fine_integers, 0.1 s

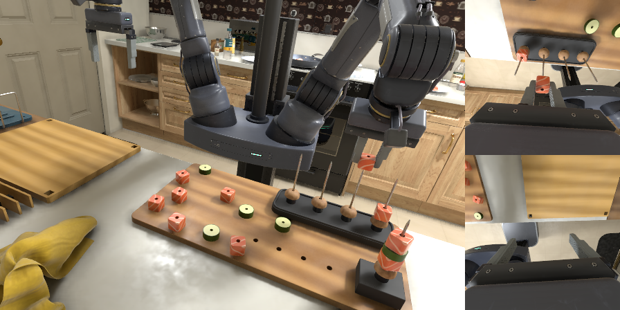R 331 -339 261, 0 0 -100, 0 -100 0, 110. L 423 330 184, -41 3 -91, -6 -100 0, 27. Base. Camera 976 228 421, -85 -26 -46, -34 94 9
33074,-33870,26148,31410,-9,-31,11000,42283,33033,18434,-30571,901,6546,2717,0,0,0

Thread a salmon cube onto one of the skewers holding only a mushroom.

33069,-33869,26150,31404,-9,-36,11000,42186,33017,17374,-30568,912,6547,2623,0,1,0
